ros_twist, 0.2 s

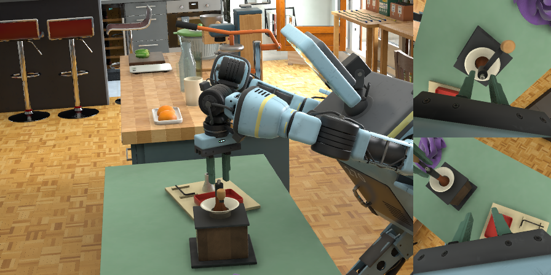R 541 -146 1034, 42 25 -87, 52 -86 1, 40. L 615 61 997, 0 -1 -100, 100 8 0, 30. Base. Camera 1257 1610 1626, -35 -89 -30, -92 38 -4

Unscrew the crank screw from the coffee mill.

right_twist: {linear: {x: 0.000, y: 0.000, z: 0.000}, angular: {x: 0.00, y: 0.00, z: 0.00}}
right_gripper: {position: 0.040}
left_twist: {linear: {x: 0.000, y: 0.000, z: 0.000}, angular: {x: 0.00, y: -0.01, z: -2.03}}
left_gripper: {position: 0.030}
cmd_vel: {linear: {x: 0.000, y: 0.000}, angular: {z: 0.00}}
